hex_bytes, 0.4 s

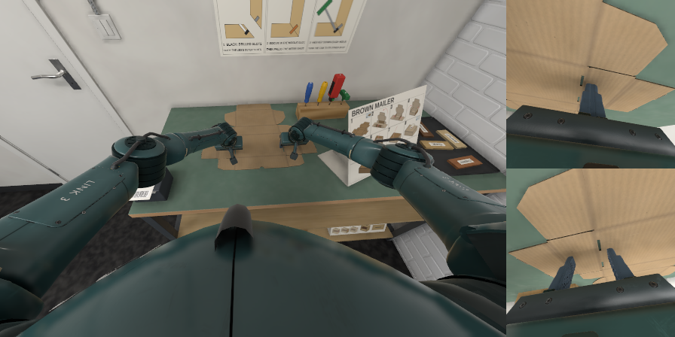R 167 555 583, -3 86 50, -100 1 -8, 60. L -103 563 562, -4 87 50, -100 -1 -7, 0. Base. Head -4 51. Camera 586, 0 78 62, 100 0 0

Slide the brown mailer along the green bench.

85F80D8AE8008008007558327FA85F800800800FF9800800800800800
